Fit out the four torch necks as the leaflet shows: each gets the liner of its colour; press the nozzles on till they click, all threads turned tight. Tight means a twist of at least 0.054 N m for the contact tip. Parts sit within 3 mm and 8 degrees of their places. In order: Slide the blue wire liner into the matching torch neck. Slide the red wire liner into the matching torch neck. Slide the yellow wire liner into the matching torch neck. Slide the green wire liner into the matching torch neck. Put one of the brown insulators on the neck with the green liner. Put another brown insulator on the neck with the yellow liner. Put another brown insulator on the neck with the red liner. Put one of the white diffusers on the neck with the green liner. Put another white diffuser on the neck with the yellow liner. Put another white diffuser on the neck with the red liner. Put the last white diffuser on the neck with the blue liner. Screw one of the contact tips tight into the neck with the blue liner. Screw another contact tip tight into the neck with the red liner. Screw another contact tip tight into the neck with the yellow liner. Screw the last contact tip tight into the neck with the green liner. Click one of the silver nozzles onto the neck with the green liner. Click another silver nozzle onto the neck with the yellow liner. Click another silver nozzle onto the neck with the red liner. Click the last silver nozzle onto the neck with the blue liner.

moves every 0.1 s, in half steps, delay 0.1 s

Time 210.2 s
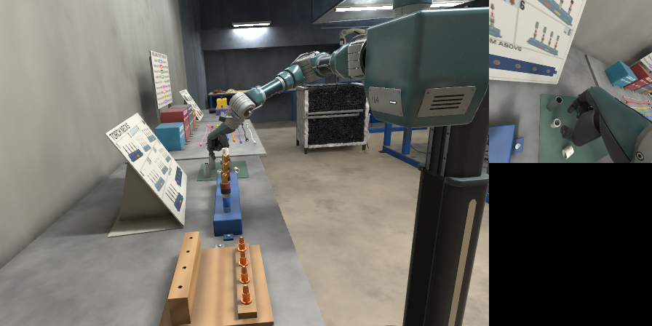C516 R471576529500600501412500547016t515525624i516569626m506543574r490540566l479539560e562497553

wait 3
R502512498
R502528498498500500500
R502540498
R502544498
R502542498
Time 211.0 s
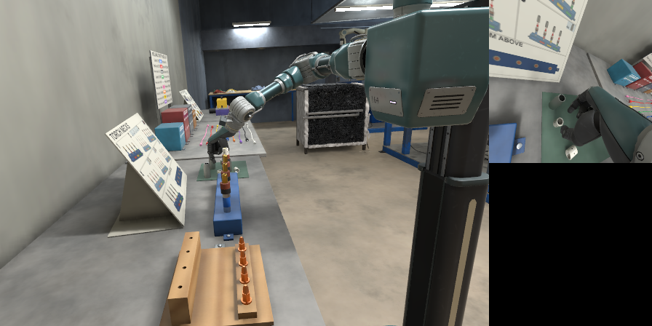C516 R471580529500600500412500547016t515525624i516569626m506543574r490540566l479539560e561498553

R502540498
R502530498
R502520498
R503508496
